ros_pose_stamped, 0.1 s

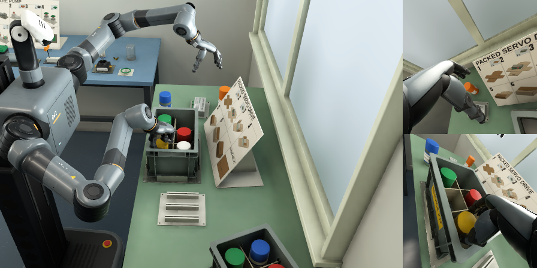R 457 77 987, 0 1 -100, 68 74 0, 33, tips 16 13 124, 27 79 125, 6 45 63, -14 43 56. L 603 390 1174, 0 1 -100, -87 -50 0, 96, tips 17 13 122, 29 -106 123, 6 -107 125, -18 -107 121. Base. Camera 649 -1011 1894, -3 79 -61, 100 7 4
right_pose: {position: {x: 0.4572, y: 0.0774, z: 0.9874}, orientation: {x: -0.363, y: -0.932, z: -0.002, w: 0.002}}
right_gripper: {position: 0.0326}
right_thumb: {thumb_x: 0.0163, thumb_y: 0.0133, thumb_z: 0.1236}
right_index: {index_x: 0.0265, index_y: 0.0795, index_z: 0.1251}
right_middle: {middle_x: 0.0056, middle_y: 0.0453, middle_z: 0.0632}
right_ring: {ring_x: -0.0136, ring_y: 0.0429, ring_z: 0.0559}
left_pose: {position: {x: 0.6033, y: 0.3900, z: 1.1736}, orientation: {x: -0.866, y: 0.501, z: 0.004, w: 0.002}}
left_gripper: {position: 0.0960}
left_thumb: {thumb_x: 0.0169, thumb_y: 0.0126, thumb_z: 0.1220}
left_index: {index_x: 0.0291, index_y: -0.1060, index_z: 0.1235}
left_middle: {middle_x: 0.0056, middle_y: -0.1069, middle_z: 0.1246}
left_ring: {ring_x: -0.0180, ring_y: -0.1070, ring_z: 0.1210}
base: {forward: 0.0000, left: 0.0000, turn_left: 0.000}

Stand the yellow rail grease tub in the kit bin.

right_pose: {position: {x: 0.4572, y: 0.0781, z: 0.9821}, orientation: {x: -0.363, y: -0.932, z: -0.003, w: 0.002}}
right_gripper: {position: 0.0177}
right_thumb: {thumb_x: 0.0214, thumb_y: 0.0394, thumb_z: 0.1185}
right_index: {index_x: 0.0235, index_y: 0.0525, index_z: 0.1190}
right_middle: {middle_x: 0.0056, middle_y: 0.0448, middle_z: 0.0635}
right_ring: {ring_x: -0.0134, ring_y: 0.0425, ring_z: 0.0563}
left_pose: {position: {x: 0.6031, y: 0.3901, z: 1.1737}, orientation: {x: -0.866, y: 0.501, z: 0.003, w: 0.003}}
